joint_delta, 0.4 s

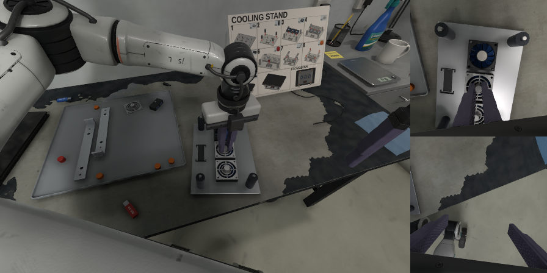R joints -26 132 28 116 -58 71 -140, 391 -295 168, 0 0 -100, 0 -100 0, 128. L joints 96 17 -103 93 -84 79 -76, 445 35 46, -1 0 -100, 49 -87 0, 13. Torso joints 207. Base. Head 15 52. Camera 142 19 470, 60 16 -78, 25 -97 0

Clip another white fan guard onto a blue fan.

R496502502495502501497500 L486497491494490490498487 T499 B500500500 E500500
